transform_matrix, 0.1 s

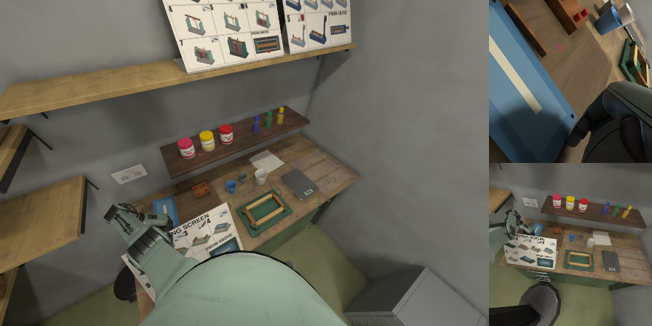R 447 411 32, -31 -6 -95, 49 -87 -10, 25, tips 19 25 149, 19 87 150, 8 52 90, -13 48 80. Base. Head -2 47. Camera 110 -3 918, 68 -2 -73, -4 -100 0
matrix: 0.817 0.487 -0.308 0.447 0.494 -0.868 -0.061 0.411 -0.297 -0.102 -0.949 0.032; gripper: 0.025; thumb: 0.019 0.025 0.149; index: 0.019 0.087 0.150; middle: 0.008 0.052 0.090; ring: -0.013 0.048 0.080
base: 0.000 0.000 0.000
head: -0.036 0.819

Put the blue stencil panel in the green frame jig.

matrix: 0.832 0.493 -0.254 0.461 0.504 -0.863 -0.026 0.419 -0.232 -0.107 -0.967 0.031
